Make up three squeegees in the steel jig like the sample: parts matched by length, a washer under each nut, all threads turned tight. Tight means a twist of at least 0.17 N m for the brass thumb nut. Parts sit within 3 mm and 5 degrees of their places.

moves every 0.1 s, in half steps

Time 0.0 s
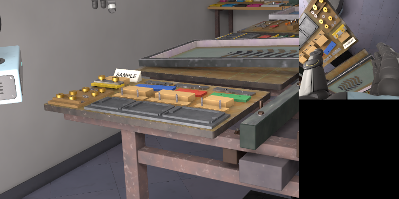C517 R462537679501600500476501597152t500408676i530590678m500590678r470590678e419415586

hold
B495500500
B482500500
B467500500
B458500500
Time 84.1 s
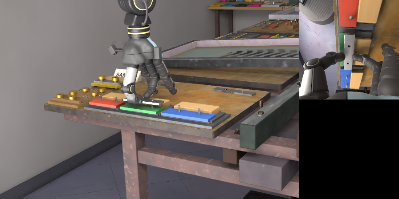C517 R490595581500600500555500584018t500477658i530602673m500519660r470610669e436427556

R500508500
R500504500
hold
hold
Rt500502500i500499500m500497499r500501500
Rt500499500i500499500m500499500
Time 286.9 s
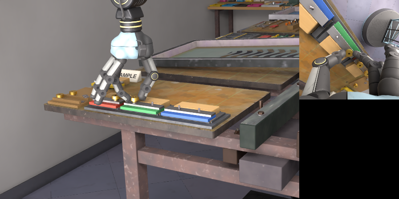C517 R484591585498600500403498475019t500478676i530608670m500520679r470608669e411440621

hold
hold
R500500500
hold
R500498500500498500500t500502499m500496498
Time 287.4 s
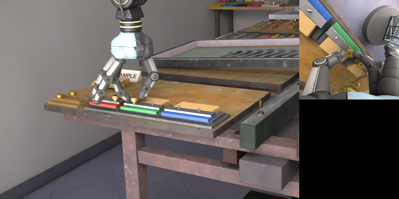C517 R484591585498600500403498478019t500478676i530608670m500520679r470608669e411441622

R500498500500492500500t500501500m500499500
R500498500500484500500t500499500m500501500
R500498500500470500500
R500500500500448500500t500498500m500501500
R498500499500424500500m500501500
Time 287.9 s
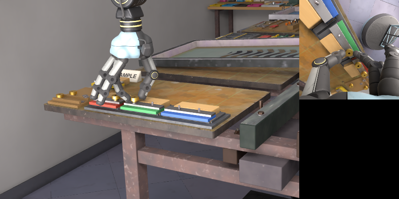C517 R484591585498600499411498455022t500476676i530608670m500522679r470608669e411438618

R499500497500406500500t500496500m500503500
R501500498500398500500m500503500
R500500500500398500500
R500500500500398500500t500499500i500507495m500500499r500507495
R498498499500398500500t500500499i500512491r500512492
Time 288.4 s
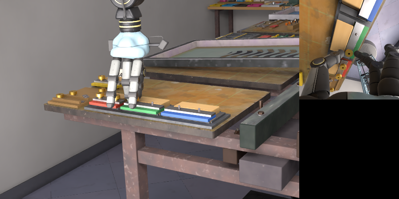C517 R484591585499600498482498402029t500473677i530609669m500525679r470609668e415431604

R500498500500398500500t500501499i500513490r500512491
R500500500500398500500i500510492r500509493
R500500500500398500500i500506495r500505495
R500498500500398500500r500504497
R500498500500400500500i500502498e511488452
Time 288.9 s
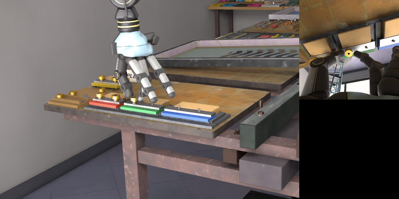C517 R484591585502600498570497429027t500474676i530623658m500524678r470623658e419425590

R500500500502400501500r500501499
R498500499502398501500
R499500497500398500500r500500499
R499500497500398500500r500504496
R500500500502398501500r500505496
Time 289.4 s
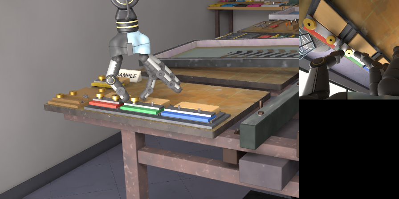C517 R484591585503600500599497516027t500474676i530624657m500524678r470620661e422423577

R501500498502400501500
R501500498500400500500
R499500502500398500500r500501499e516498461
R500500500502398501500
R501500498502398501500
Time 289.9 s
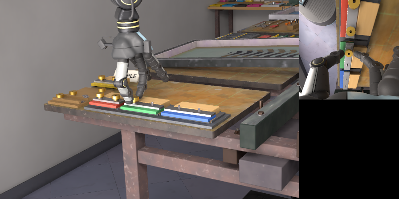C517 R484591585501600502544498590027t500474676i530624657m500524678r470625657e427422565

R501500498502396501500
R500500500500394500500
R500500500501394498500
R500500500503394499500e515506463
R500500500502394501500
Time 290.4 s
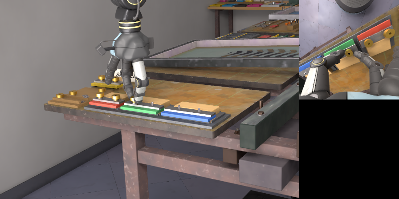C517 R484591585499600502449497586027t500474676i530624657m500524678r470625657e431424553

R500500500500394500500
R500500500500394500500
R500500500500394500500
R500500500501394498500
R500500500501394498500
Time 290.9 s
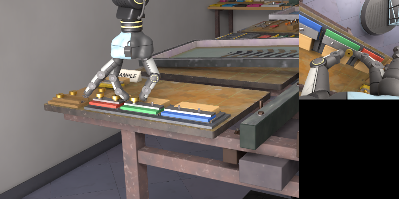C517 R484591585497600500400497503027t500474676i530624657m500524678r470625657e436426543

R498500499500408500500
R500500500500428500500
R500500500500456500500
R500500500502482501500
hold
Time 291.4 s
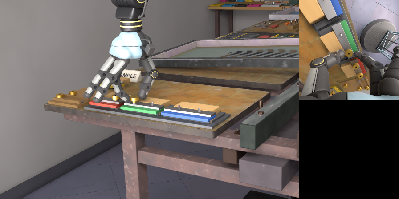C517 R484591585498600499414497449027t500474676i530624657m500524678r470625657e439429536

hold
hold
hold
R500500500498506499500t500503500m500497500
R500500500498514499500t500504500m500495500
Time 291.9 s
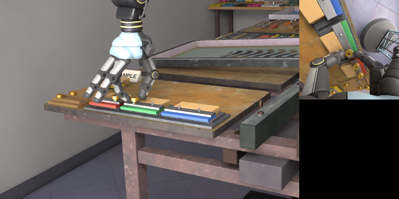C517 R484591584498600499413497451026t500474676i530624657m500524678r470625657e439429536

R497500501500528500500t500504500
R498500499500544500500t500504500m500495500
R501500498500570500500t500501500i500499501m500498499r500499501
R500500500500594500500t500503499i500497503m500496498r500496504
R500500500500606500500i500495504r500494506
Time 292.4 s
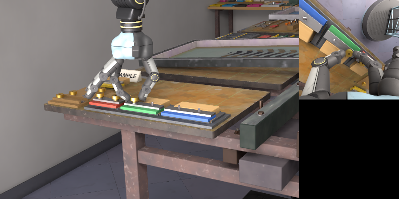C517 R484591585498600500400498502020t500477676i530624658m500520678r470624658e436427542

R500498500500606500500t500504499i500493505m500494499r500493506
R500498500499606502500i500493506r500495504e479488545
R500498500499606502500i500495504r500496503
R500500500500608500500i500495504m500494498
R500500500500608500500i500493505r500496503
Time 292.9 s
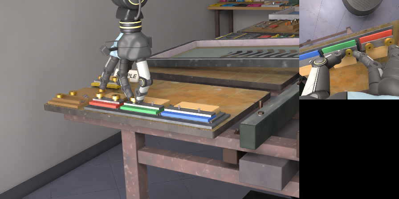C517 R484591585499600502448497585020t500477676i530615665m500520678r470615665e431424553

R500500500500606500500
R501500498500606500500i500495503r500497502
R500498500500606500500
R500498500499604502500
R500500500499602502500r500498501
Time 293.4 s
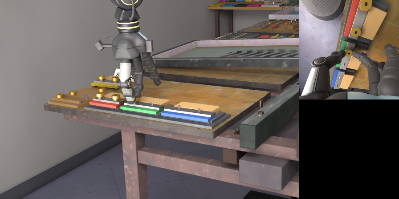C517 R484591585501600503543497590020t500477676i530608669m500520678r470612667e427422564

R500500500500602500500
R500500500498602499500r500497502
R500500500498602499500
R500500500500602500500
R500498500500602500500
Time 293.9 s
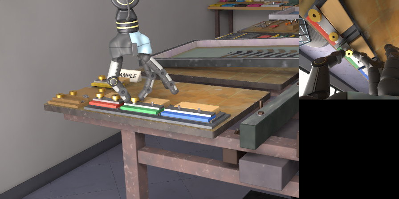C517 R484591585503600501599497517019t500477676i530608669m500520678r470609669e423423576

R500500500500602500500e482508558
R500500500500602500500
R500500500500602500500
R500500500500602500500
R500500500500602500500
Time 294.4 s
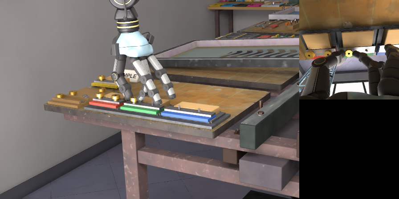C517 R484591585502600499570498429020t500477676i530608669m500520678r470608669e419425590

R500500500497600501500
R500498500499600502500
R500500500500602500500
R500500500498602499500
R500500500498602499500
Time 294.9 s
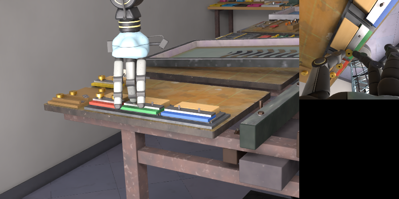C517 R484591585499600498483498401020t500477676i530608669m500520678r470608669e415431604

R500500500500602500500e484530559
R501500498500602500500
R501500498500602500500
R500500500500594500500
R500498500500578500500
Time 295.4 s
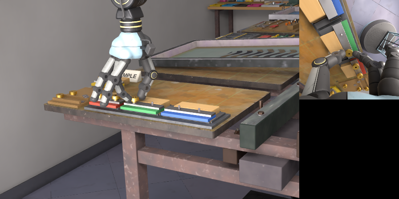C517 R484591585498600499411497455020t500477676i530608669m500520678r470608669e412439618

R500498500500554500500
R501500498500526500500
hold
hold
hold
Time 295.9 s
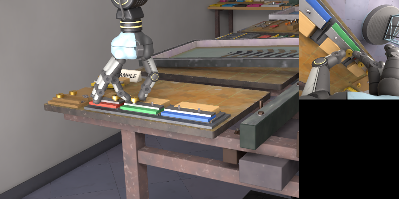C517 R484591585497600500402497479020t500477676i530608669m500520678r470608669e411441622

R500498500500494500500t500502499m500497499
R500496500500486500500t500501500m500499500
R500498500500472500500t500499500m500501500
R500498500500456500500
R500500500500430500500t500498500m500501500
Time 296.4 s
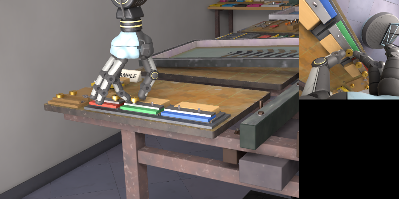C517 R484590585497600499409497459021t500477676i530608669m500521678r470608669e411439619

R501500498500410500500t500498500m500501500
R500500500500400500500t500497500m500503500e509472456
R500500500500398500500
R498500499500398500500i500505497r500505496
R499500497500398500500i500511493r500511492
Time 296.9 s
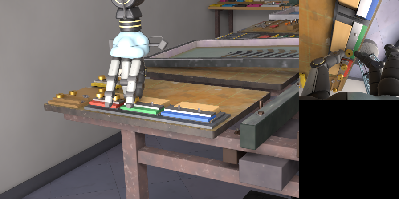C517 R484591585499600497476497403028t500473676i530609669m500524679r470609669e414432606

R500498500500398500500i500512492r500513491
R499498502500398500500i500510492m500499500r500510492
R500500500500398500500i500506495r500506495
R501500498500398500500i500504496
R501500498500398500500r500502498
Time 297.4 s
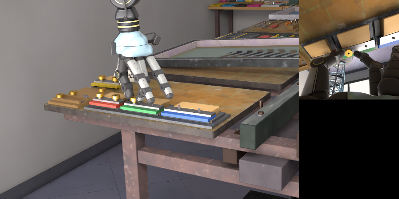C517 R484591585502600497566497425027t500473676i530623658m500524679r470623658e418426592

R500498500502400501500r500501499
R498500499502400501500i500501499r500501499
R498500499500398500500
R500500500500398500500e514492456
R500500500502398501500
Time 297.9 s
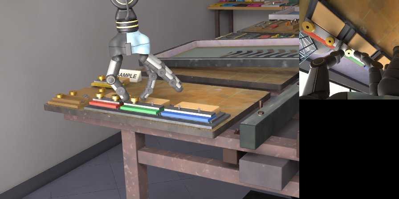C517 R484591585503600500599497510027t500473676i530624657m500524679r470624657e422423578

R501500498502398501500i500501500
R499500497500398500500
R498500499500400500500
R500500500500400500500
R503500499502398501500
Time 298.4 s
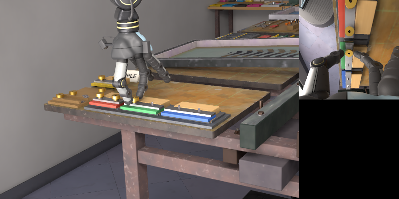C517 R484591585502600502549498587027t500473676i530625657m500524679r470624657e427422566

R500500500502396501500e516502459
R500500500500394500500
R500500500500394500500
R501500498500394500500
R501500498502394501500
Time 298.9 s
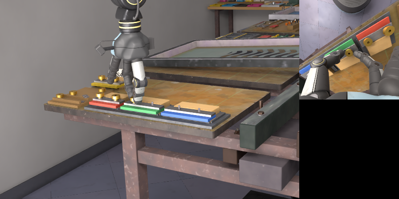C517 R484591585499600502454498589027t500473676i530625657m500524679r470624657e431424555

R500500500502394501500
R500500500501394498500
R500500500501394498500
R497500501500394500500
R500500500500394500500e517512464
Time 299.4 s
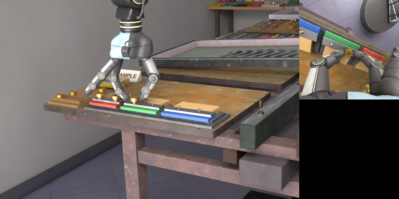C517 R484591585498600500400498510027t500473676i530625657m500524679r470624657e436426543

R500500500500402500500
R499500502500420500500
R500500500500446500500
R500500500500474500500
hold
